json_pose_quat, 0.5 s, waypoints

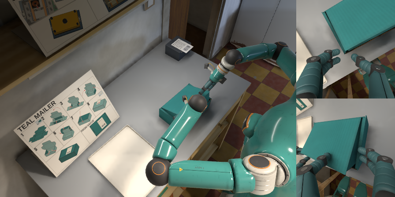R 448 -97 953, 25 48 -84, 10 -87 -48, 70, tips 0 -47 145, 12 38 147, -12 43 147. L 415 111 960, 25 -13 -96, -58 -81 -4, 26, tips 0 22 146, 12 -22 146, -12 -20 146. Base. Camera 107 712 2008, 40 -45 -80, -76 -65 -1
{"right": {"position": [0.448, -0.097, 0.953], "rotation": [0.250, -0.959, -0.015, -0.134], "gripper": 0.070, "thumb": [0.000, -0.047, 0.145], "index": [0.012, 0.038, 0.147], "middle": [-0.012, 0.043, 0.147]}, "left": {"position": [0.415, 0.111, 0.960], "rotation": [0.023, 0.942, -0.304, 0.141], "gripper": 0.026, "thumb": [0.000, 0.022, 0.146], "index": [0.012, -0.022, 0.146], "middle": [-0.012, -0.020, 0.146]}, "base": [0.000, 0.000, 0.000]}

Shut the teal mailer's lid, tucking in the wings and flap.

{"right": {"position": [0.446, -0.098, 0.951], "rotation": [0.209, -0.969, -0.011, -0.132], "thumb": [0.000, -0.044, 0.146], "index": [0.012, 0.044, 0.147], "middle": [-0.012, 0.044, 0.147]}, "left": {"position": [0.404, 0.125, 0.992], "rotation": [0.022, 0.942, -0.304, 0.140], "gripper": 0.030, "thumb": [0.000, 0.025, 0.146], "index": [0.012, -0.023, 0.147], "middle": [-0.012, -0.023, 0.147]}, "base": [0.000, -0.001, 0.000]}
